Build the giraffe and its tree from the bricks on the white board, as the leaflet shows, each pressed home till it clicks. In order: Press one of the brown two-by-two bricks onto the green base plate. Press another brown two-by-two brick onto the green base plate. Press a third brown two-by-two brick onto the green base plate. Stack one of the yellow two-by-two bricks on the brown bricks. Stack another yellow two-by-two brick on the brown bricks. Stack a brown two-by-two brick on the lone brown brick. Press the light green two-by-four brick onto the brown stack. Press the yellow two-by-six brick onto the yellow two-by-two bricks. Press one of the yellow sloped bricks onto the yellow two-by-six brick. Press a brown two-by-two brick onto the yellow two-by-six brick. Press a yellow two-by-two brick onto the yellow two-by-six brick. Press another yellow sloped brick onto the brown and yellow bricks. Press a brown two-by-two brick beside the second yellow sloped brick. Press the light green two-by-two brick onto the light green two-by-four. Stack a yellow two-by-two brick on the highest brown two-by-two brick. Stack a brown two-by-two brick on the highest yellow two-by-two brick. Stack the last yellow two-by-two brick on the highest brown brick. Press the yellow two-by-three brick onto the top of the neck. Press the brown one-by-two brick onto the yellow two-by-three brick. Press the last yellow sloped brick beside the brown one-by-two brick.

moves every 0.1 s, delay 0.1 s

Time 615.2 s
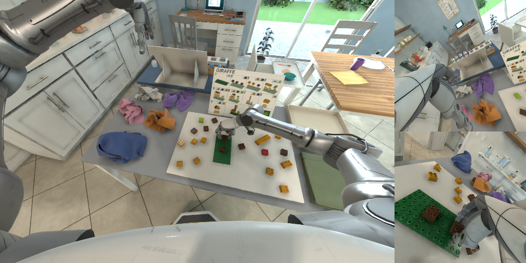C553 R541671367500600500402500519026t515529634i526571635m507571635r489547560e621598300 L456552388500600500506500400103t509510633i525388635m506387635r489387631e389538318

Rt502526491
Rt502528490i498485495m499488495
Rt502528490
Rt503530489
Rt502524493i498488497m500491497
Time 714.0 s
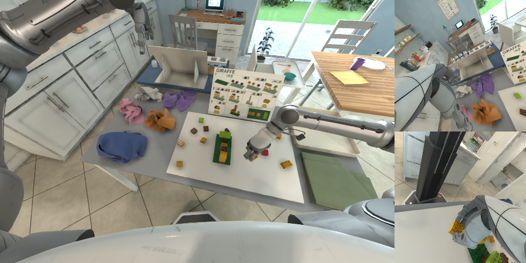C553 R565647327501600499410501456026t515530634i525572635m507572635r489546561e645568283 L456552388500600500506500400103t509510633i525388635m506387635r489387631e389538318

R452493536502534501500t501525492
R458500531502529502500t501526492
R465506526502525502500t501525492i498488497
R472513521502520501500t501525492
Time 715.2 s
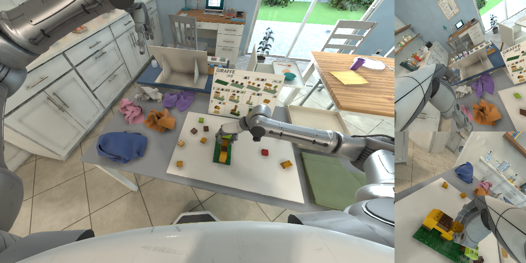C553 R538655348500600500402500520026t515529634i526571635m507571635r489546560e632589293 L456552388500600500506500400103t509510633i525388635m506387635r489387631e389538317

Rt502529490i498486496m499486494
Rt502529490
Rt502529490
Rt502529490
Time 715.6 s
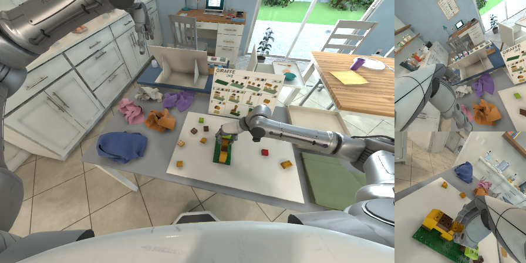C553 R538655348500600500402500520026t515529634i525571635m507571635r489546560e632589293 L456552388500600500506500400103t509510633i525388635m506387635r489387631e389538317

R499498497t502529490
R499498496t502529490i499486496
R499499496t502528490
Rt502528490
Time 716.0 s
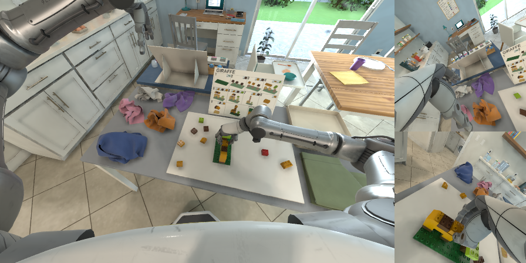C553 R538655348500600500402500520026t515529634i525571635m507571635r489546560e632589292 L456552388500600500506500400103t509510633i525388635m506387635r489387631e389538317

Rt501528490
R499500499t501528490i498487496
R498502499t501528490
R498503499t501528490
R499504499t501528491
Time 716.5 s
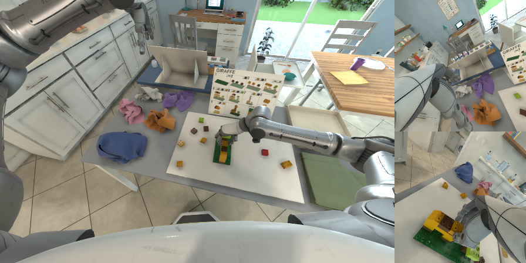C553 R538656347500600500402500520026t515529634i526571635m507571635r489546560e632590292 L456552388500600500506500400103t509510633i525388635m506387635r489387631e389538317

R500505498t501528490
R501507498t501528490
R501508498t501528490m499487495
R501507498t501528490m499486495
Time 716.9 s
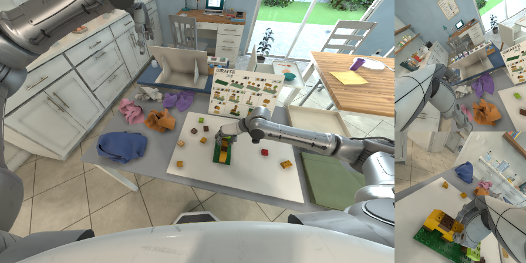C553 R538657348500600500402500520026t515529634i526571635m507571635r489546560e631591293 L456552388500600500506500400103t509510633i525388635m506387635r489387631e389538318

Rt501529490i498487496
Rt502530489i498486496
Rt502530489
Rt501523493i499489497m500489496
R500504498t500508498i499496499m500496499
R500503499t500499500i500501500m499500500
R500501499m500501500
R500499499i500501500m500501500
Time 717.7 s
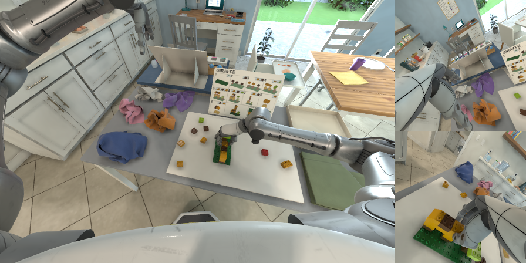C553 R538657348500600500402500520027t515528634i526571635m506571635r489546560e631591293 L456552389500600500506500400103t509510633i525388635m506387635r489387631e389538318

R500497498t500500499i500501500m500501500
R499495498t500498500i500503500m500503500
R499489499500501500500t499493500i500507500m500507500r500499503
R497483501500504500500t499491500i500509500m500509500r500498506
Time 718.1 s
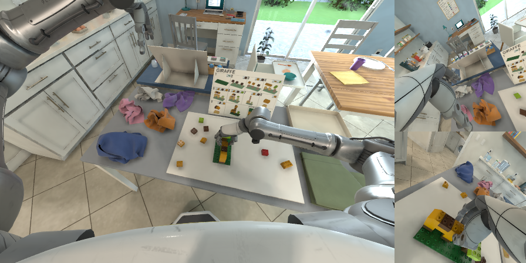C553 R538656347500600500402500520031t515526633i526574635m506574635r489546560e631590292 L456552388500600500506500400103t509510633i525388635m506387635r489387631e389538317

R493482504500513500500t499494500i500506500m500506500r501497507
R488485506500523500500t500498500r500498507
R484488508500532500500r500499505
R481490510501538500500
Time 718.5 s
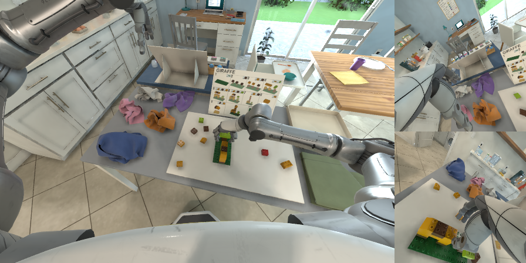C553 R535650349500600499408500538047t513519633i526582635m506582635r489543568e631593291 L456552388500600500506500400103t509510633i525388635m506387635r489387631e389538317

R480496511501541500500
R480503511501541500500
R480510512501540499500
R479515512501539499500
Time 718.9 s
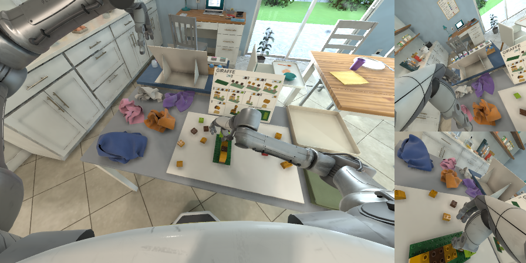C553 R527648354499600499443500582046t513519634i526582635m506582635r489543571e617612289 L456552388500600500506500400103t509510633i525388635m506387635r489387631e389538318

R479518511501540499500
R480520510501540499500
R480521510500539498500e436523502
R481521510500537498500e437516504
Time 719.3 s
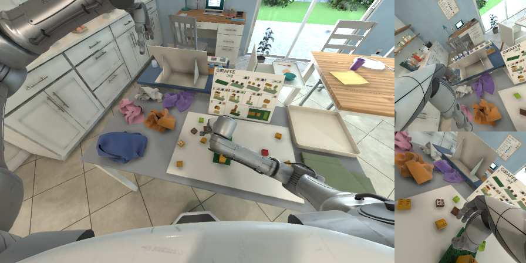C553 R519655360498600500498500600046t513519634i526582635m506582635r489543571e592628287 L456552388500600500506500400103t509510633i525388635m506387635r489387631e389538318

R483518508501533498500e445510504
R486516506501527499500
R491514504501517499500
R496513501500508499500
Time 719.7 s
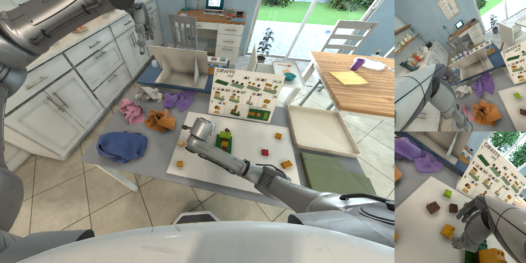C553 R513664364499600500545501589046t513519634i526582635m506582635r489543571e570634288 L456552388500600500506500400103t509510633i525388635m506387635r489387631e390538317

R500509500500503499500
R500505499500501500500
hold
hold
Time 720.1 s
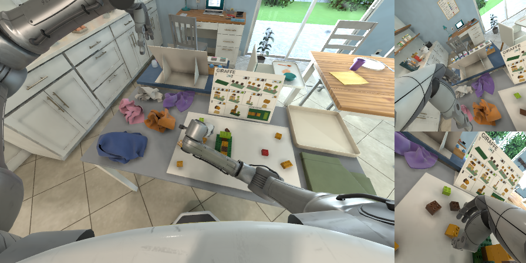C553 R511668365500600500552500585046t513519634i526582635m506582635r489543571e565634288 L456552388500600500506500400103t509510633i525388635m506387635r489387631e389538318

R501499499
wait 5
R502499499
hold
hold
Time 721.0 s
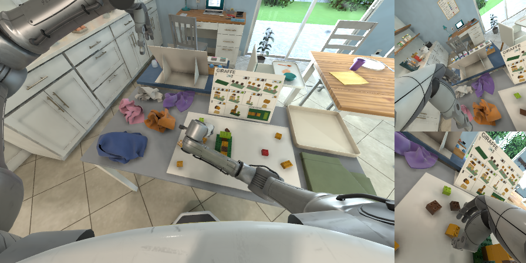C553 R511668364500600500552500585046t513519634i526582635m506582635r489543571e566634288 L456552388500600500506500400103t509510633i525388635m506387635r489387631e389538317

hold
R500509500t500503500i499497500m501497500
R500517499t501506500i499494500m501494500
R501516499t501509500i500491500m500491500
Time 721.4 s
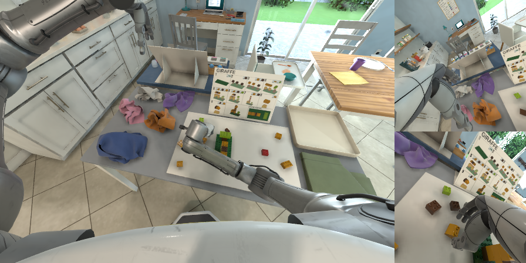C553 R512669365500600500552500585045t514520634i526581635m506581635r489543571e566634287 L456552388500600500506500400103t509510633i525388635m506387635r489387631e389538318

R501509499t502510500i500489500m500489500
R501503499t500501500i500499500m500499500
Rt500510498i499496499m500496498r500500499
Rt502522493i498490497m499490496r500500497
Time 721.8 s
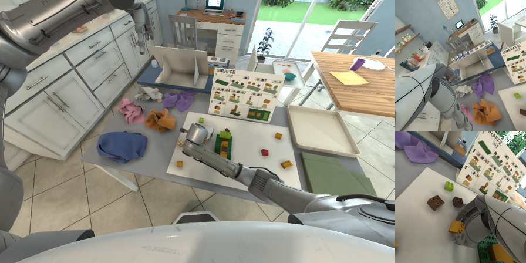C553 R512674365500600500552500585029t515528634i526573636m507573635r489543571e566635286 L456552388500600500506500400103t509510633i525388635m506387635r489387631e389538318

Rt503529490i498486496m499486495
R501498500t502527491r500500497
R501496500t502528490i499484495m500485494r500500497
R501489499500499500500t502528490r500500497
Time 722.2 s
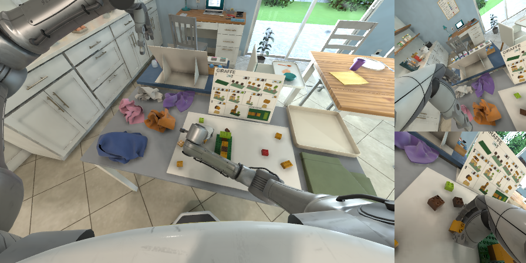C553 R512674365500600500552500585026t515530633i525573635m507572635r489543568e566635286 L456552388500600500506500400103t509510633i525388635m506387635r489387631e389538318

R502483497500497500500t502528490r500501497e507497506
R506480494501489500500t502529490r500501497
R509480491500481500500t502529490r500501497
R513478487500473500500t502529490r500501497
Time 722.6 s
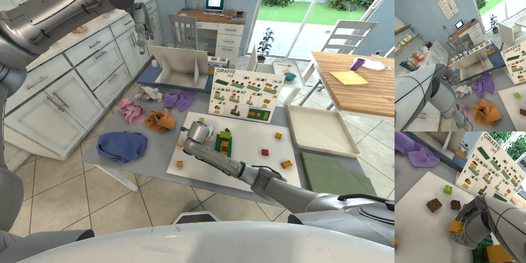C553 R513668364500600500546500589026t515530633i526572635m508572634r489544564e570634287 L456552388500600500506500400103t509510633i525388635m506387635r489387631e390538317

R516476484500468500500t502529490e552488499
R518476483499466501500t502529490r500501498e557482500
R517477484499465501500t502529490r500502499e557477501
R517477484499465501500t502529490e555472501
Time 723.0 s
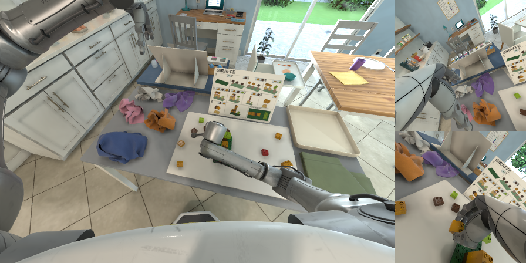C553 R518659358500600500503500600026t515530633i526572635m508572634r489545561e590630286 L456552388500600500506500400103t509510633i525388635m506387635r489387631e389538318

R517478483499464500500t502529490e555467502
R517479483500464501500t502529490e553461503
R517482483499464501500t502529490e550457504
R518487483499464501500t502529490e546453504
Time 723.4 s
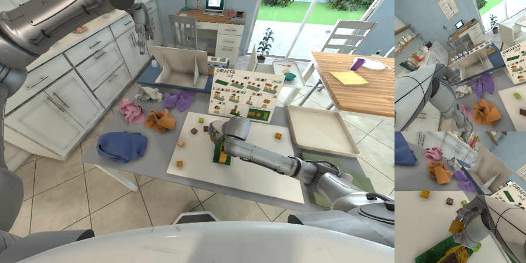C553 R524651352501600501459500591026t515530633i526572635m508572634r489547560e613617286 L456552388500600500506500400103t509510633i525388635m506387635r489387631e389538318

R517493483499463501500t502529490
R517499483499464501500t502529490m498485495
R516502485499467501500t502529490
R513504488499473501500t503529490
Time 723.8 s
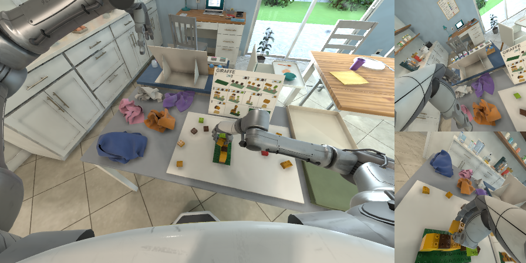C553 R532647344501600501414500551026t515530633i526572635m507572635r489547560e630597288 L456552388500600500506500400103t509510633i525388635m506387635r489387631e389538318

R510504491499479501500t503529489
R506507494499487501500t502529489
R503510497499494500500t502529489
R500508499t502529489i498485496
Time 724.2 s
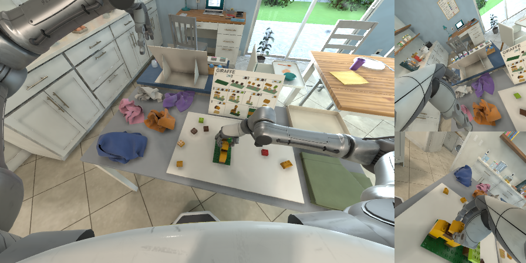C553 R537649340500600501402499522026t515530633i526572635m506572635r489547560e635586290 L456552388500600500506500400103t509510633i525388635m506387635r489387631e389538318

R499503500t502529490
R499501500t502529490
R499500499t502529489
Rt502528490i498486495m500486494
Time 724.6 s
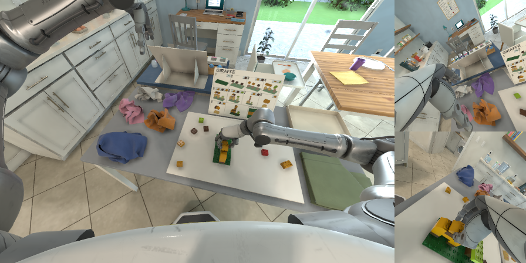C553 R537652340500600500402500520026t515530634i526572635m506572635r489547560e635586291 L456552388500600500506500400103t509510633i525388635m506387635r489387631e389538318

Rt502527491i498487496m500487495
Rt502526491
Rt502526491
Rt502526491
Rt502526491
R499499499t502526491
Rt502526491
R499499499t502526491
Rt502526491
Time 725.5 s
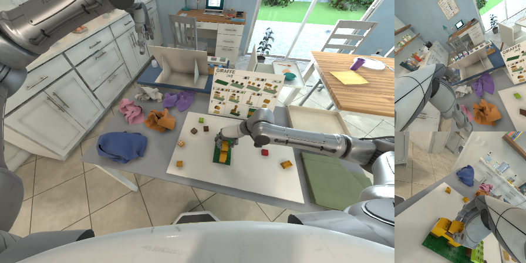C553 R536652340500600500402500521026t515530633i526572635m507572635r489547560e635587291 L456552388500600500506500400103t509510633i525388635m506387635r489387631e389538318

Rt502526491
Rt502526491
Rt502526491
R500499498500499500500t502526491
Rt501526491
Rt501526491
R499501499t501526491
R498502500t501526491
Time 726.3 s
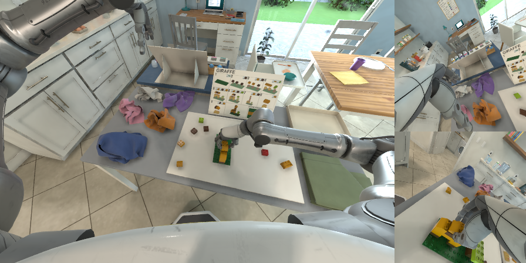C553 R537652340500600500402500520026t515530633i526572635m507572635r489547560e635586291 L456552388500600500506500400103t509510633i525388635m506387635r489387631e389538318

R499504500t501526491
R500505499t501526491
R500506498t501526491
R501508498t502527491
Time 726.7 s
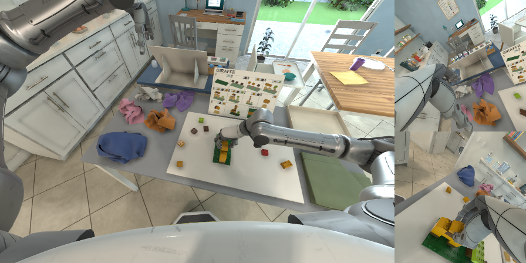C553 R536653340500600500402500520026t515530633i526572635m507572635r489547560e634587291 L456552388500600500506500400103t509510633i525388635m506387635r489387631e389538318

R501508497t502528490i498486496m499486494
Rt502529490
Rt502529490
Rt502529490
Rt502529490
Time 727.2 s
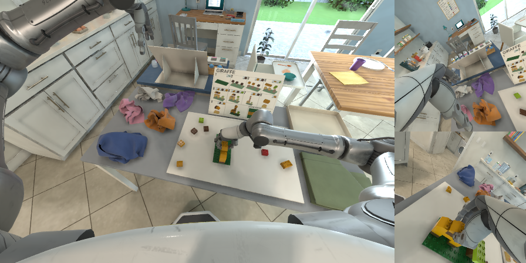C553 R536654340500600500402500520026t515530633i525572635m507572634r489547560e634588291 L456552388500600500506500400103t509510633i525388635m506387635r489387631e389538318

R500505498t501515496i499493498m499493498
R500504498t500499500i500499500m500499500
R500502498i500501500m500501500
R500500499
R500498499t500500499i500501500m500501500
R499497499t500499500i500501500m500501500
R498491499t499496500i500505500m500505500
